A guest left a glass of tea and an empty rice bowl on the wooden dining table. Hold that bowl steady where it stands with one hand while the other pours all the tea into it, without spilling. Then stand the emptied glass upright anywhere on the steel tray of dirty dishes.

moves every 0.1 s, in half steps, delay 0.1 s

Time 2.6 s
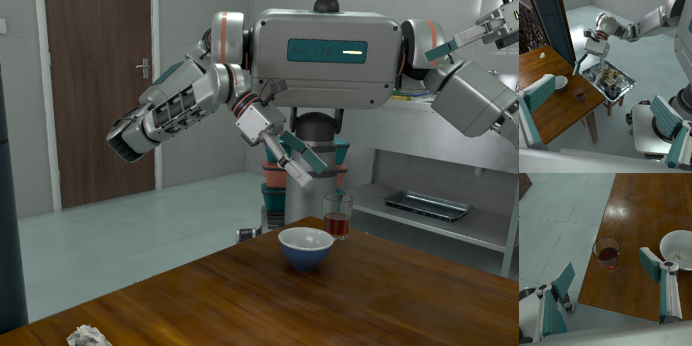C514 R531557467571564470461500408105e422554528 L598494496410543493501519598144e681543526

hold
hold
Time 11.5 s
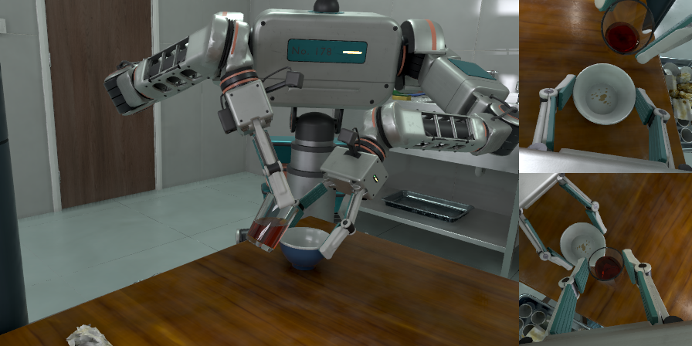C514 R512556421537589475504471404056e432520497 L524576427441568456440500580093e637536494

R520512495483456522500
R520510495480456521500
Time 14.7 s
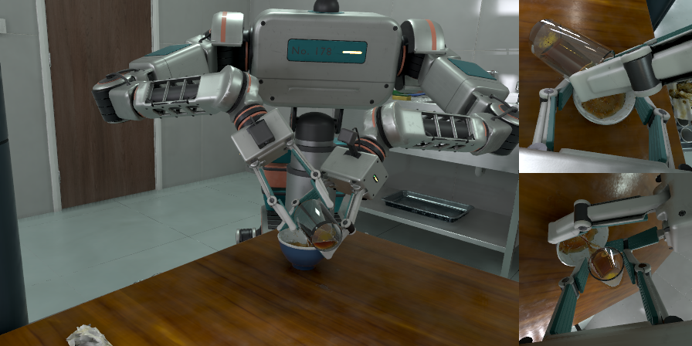C514 R523564426551569448584447513056e421528508 L524576427441568457440500580093e637536494

R498506513468496493500
R498504513467502492500
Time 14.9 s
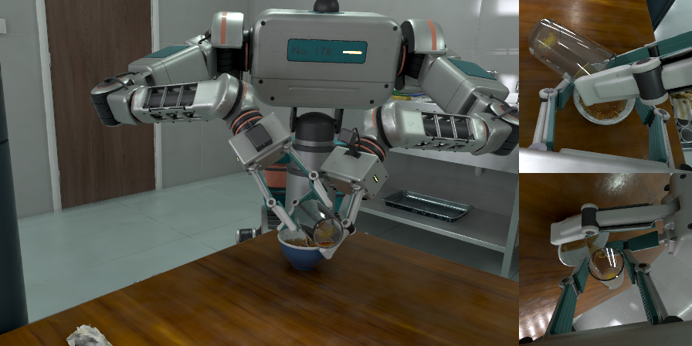C514 R523564427554564445583447519056e419530511 L524576427441568457440500580093e637536494

R498504513470506492500
R498502508478506495500
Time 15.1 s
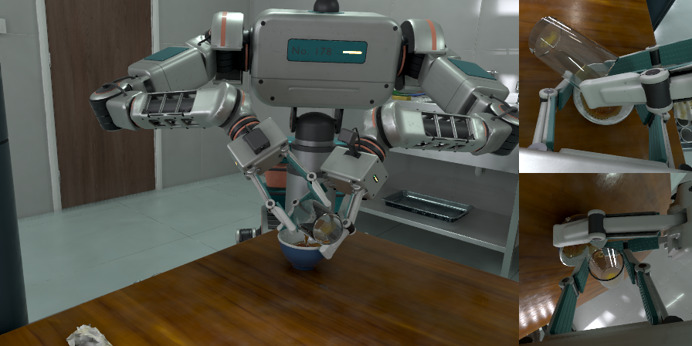C514 R523565427555558439582447524056e417533514 L524576427441568457440500580093e637536494

hold
hold
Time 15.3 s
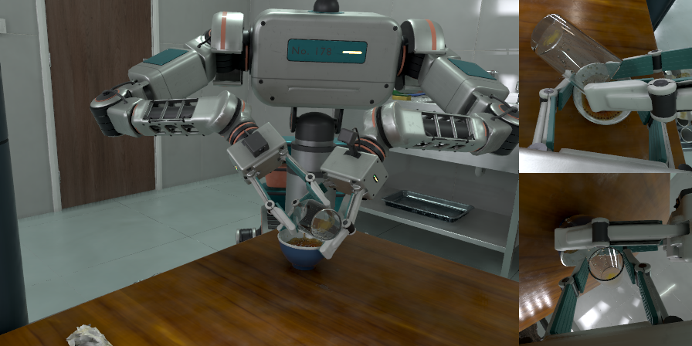C514 R523565428555552434581448526056e416537518 L524576427441568457440500580093e637536494

hold
hold
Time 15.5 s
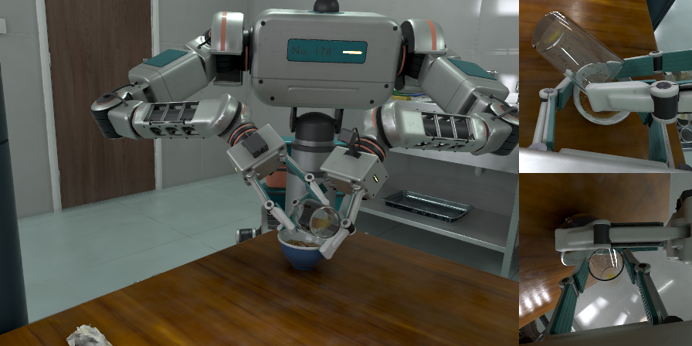C514 R522565428554550433581448527056e416538518 L524576427441568457440500580093e637536494

hold
hold
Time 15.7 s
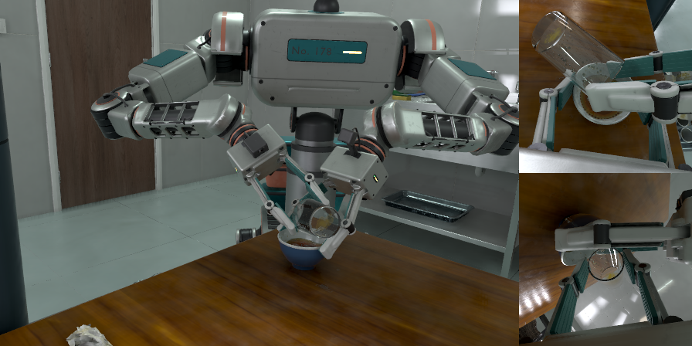C514 R522565428554550433581448527056e416538518 L524576427441568457440500580093e637536494

hold
hold
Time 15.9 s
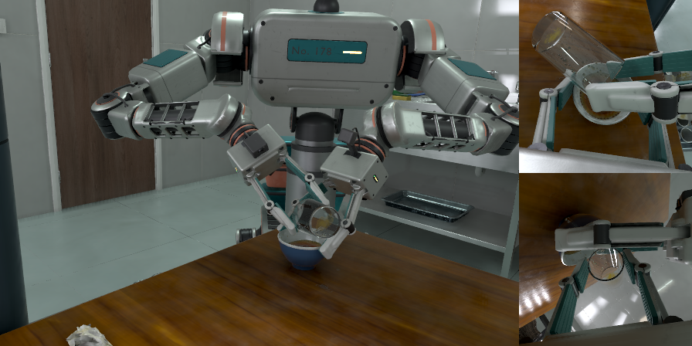C514 R522565428554550433581448527056e416538518 L524576427441568457440500580093e637536494

hold
hold
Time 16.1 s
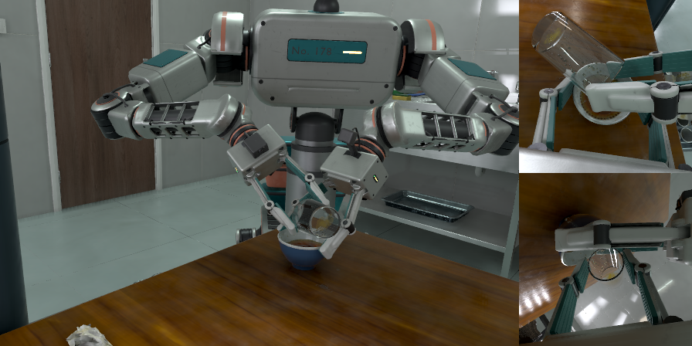C514 R522565428554550433581448527056e416538518 L524576427441568457440500580093e637536494

hold
hold
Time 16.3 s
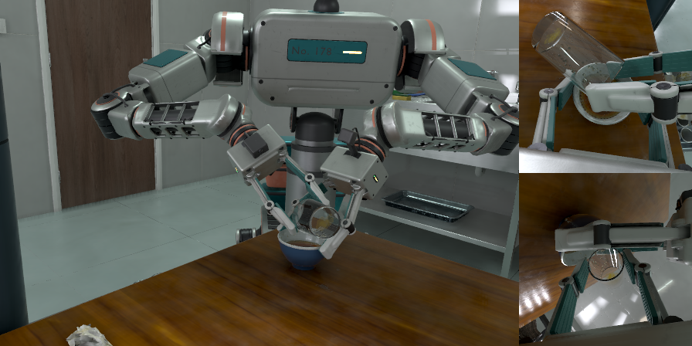C514 R522565428554550433581448527056e416538518 L524576427441568457440500580093e637536494

hold
hold
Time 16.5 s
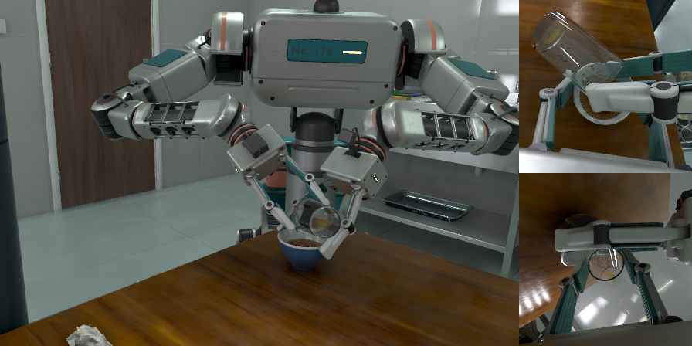C514 R522565428554550433581448527056e416538518 L524576427441568457440500580093e637536494

hold
hold
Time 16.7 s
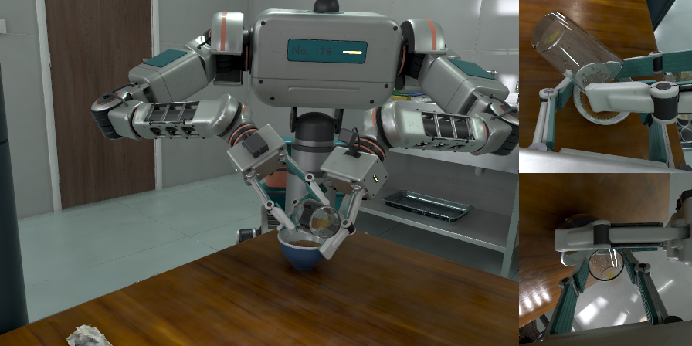C514 R522565428554550433581448527056e416538518 L524576427441568457440500580093e637536494

hold
hold
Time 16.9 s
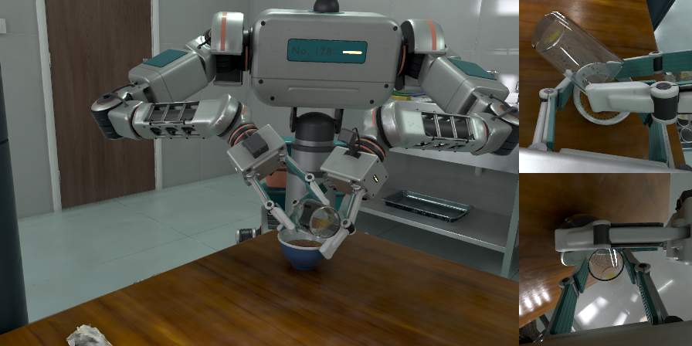C514 R522565428554550433581448527056e416538518 L524576427441568457440500580093e637536494

hold
hold
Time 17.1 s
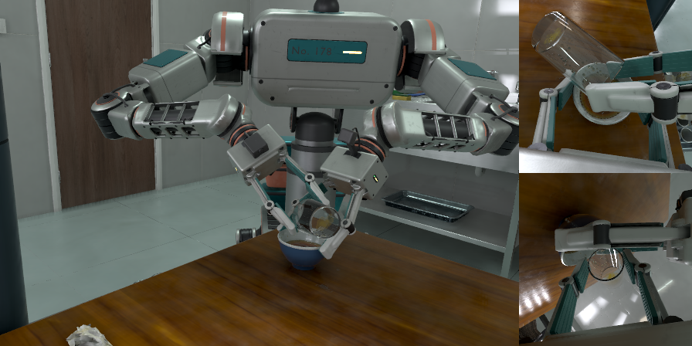C514 R522565428554550433581448527056e416538518 L524576427441568457440500580093e637536494

hold
hold
